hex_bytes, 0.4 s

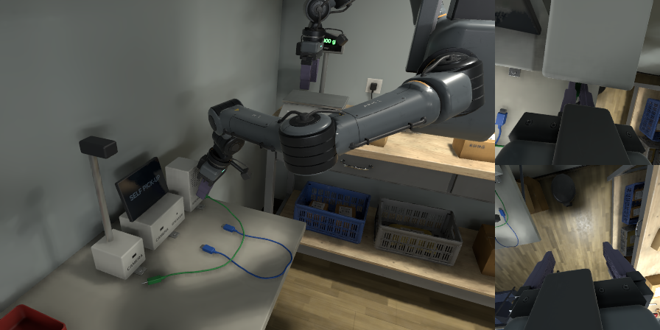R 199 256 1063, 0 100 0, 38 0 93, 94. L -119 545 858, -37 91 15, 38 0 92, 11. Base. Camera 603, 1 46 89, 100 -2 0

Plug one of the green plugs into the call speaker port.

8008008008008008000008238018097FD81780AFFF800800800
